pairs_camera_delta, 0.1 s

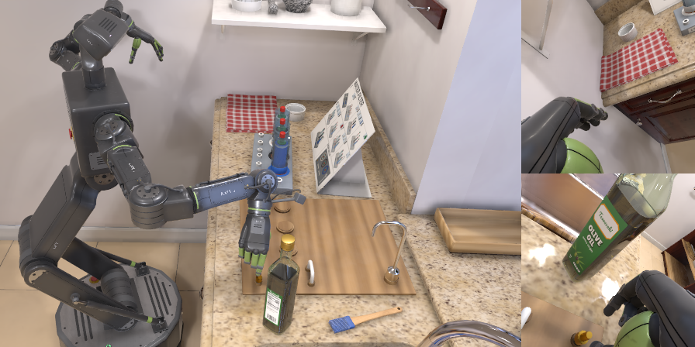R -4 241 1301, -7 82 56, -9 55 -83, 20, tips 15 22 125, 15 71 126, 6 43 74, -10 40 66, -21 39 60. L -454 -453 1955, -6 82 57, -92 18 -36, 96, tips 15 12 123, 21 -106 124, 4 -106 125, -13 -107 122, -28 -104 102. Base. Camera 1022, 7 -82 -57

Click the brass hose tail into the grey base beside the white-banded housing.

R: position x=+1 y=-1 z=+2 rotation rx=+0.0 ry=-0.1 rz=-0.1 grip=+1 thumb thumb_x=+0 thumb_y=+0 thumb_z=+0 index index_x=+0 index_y=-1 index_z=+0 middle middle_x=+0 middle_y=+0 middle_z=+0 ring ring_x=+0 ring_y=+0 ring_z=+0 little little_x=-1 little_y=+0 little_z=+0 | L: position x=+0 y=+0 z=+0 rotation rx=-0.1 ry=+0.0 rz=+0.0 | base forward=+0 left=+0 turn_left=+0.0
